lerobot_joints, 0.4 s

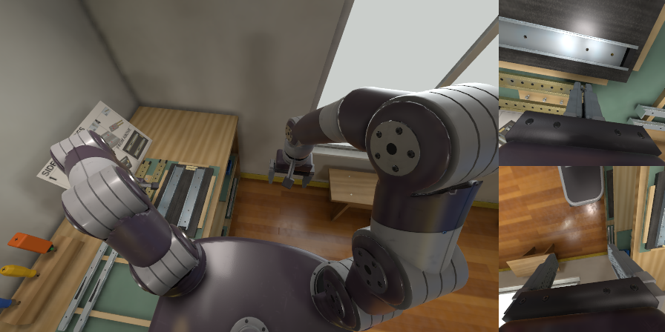R joints -24 10 9 122 0 39 24, 345 -61 332, 0 0 -100, 0 100 0, 94. L joints 52 33 56 67 -1 22 39, 299 499 90, 1 2 -100, -100 0 -1, 8. Torso joints 806. Base. Camera 12 13 889, 55 8 -83, 15 -99 0
{"right_j1.pos": -24.1, "right_j2.pos": 10.2, "right_j3.pos": 9.0, "right_j4.pos": 121.5, "right_j5.pos": -0.1, "right_j6.pos": 39.4, "right_j7.pos": 24.1, "right_grip.pos": 100, "left_j1.pos": 52.2, "left_j2.pos": 33.3, "left_j3.pos": 55.8, "left_j4.pos": 67.5, "left_j5.pos": -1.1, "left_j6.pos": 22.2, "left_j7.pos": 39.2, "left_grip.pos": 9, "t1.pos": 805.5, "forward.pos": 0.0, "left.pos": 0.0, "turn_left.pos": 0.0}

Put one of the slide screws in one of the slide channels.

{"right_j1.pos": -24.3, "right_j2.pos": 10.2, "right_j3.pos": 8.9, "right_j4.pos": 121.5, "right_j5.pos": -0.1, "right_j6.pos": 39.5, "right_j7.pos": 24.3, "right_grip.pos": 100, "left_j1.pos": 45.7, "left_j2.pos": 27.4, "left_j3.pos": 63.3, "left_j4.pos": 72.6, "left_j5.pos": -0.6, "left_j6.pos": 16.0, "left_j7.pos": 45.0, "left_grip.pos": 6, "t1.pos": 805.0, "forward.pos": 0.0, "left.pos": 0.0, "turn_left.pos": 0.0}
